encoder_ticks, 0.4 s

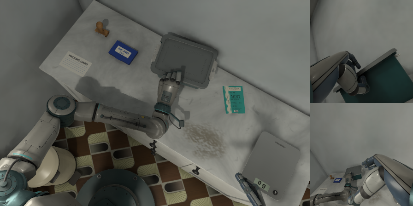R joints 150 107 71 129 99 73 -149, 403 -223 407, 10 83 -54, 99 -3 13, 93, tips 15 -10 122, 21 103 119, 4 105 123, -13 105 119, -28 101 98. L joints 62 26 89 86 -67 102 -103, 694 91 102, 85 26 -46, -42 -19 -89, 10, tips 17 -27 103, 18 -68 104, 7 -35 85, -8 -31 78, -18 -32 69. Torso joints 765. Camera 341 -68 1010, 22 17 -96, 62 -78 0
3749,3267,2861,3520,3170,2879,350,93,15,-10,122,21,103,119,4,105,123,-13,105,119,-28,101,98,2757,2346,3062,3022,1280,3211,873,10,17,-27,103,18,-68,104,7,-35,85,-8,-31,78,-18,-32,69,765

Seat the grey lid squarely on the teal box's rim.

3749,3266,2860,3519,3170,2878,350,93,15,-10,122,21,103,119,4,105,123,-13,105,119,-28,101,98,2751,2210,3041,2843,1146,3409,753,13,17,-24,104,17,-71,106,7,-36,87,-8,-31,78,-17,-32,70,765
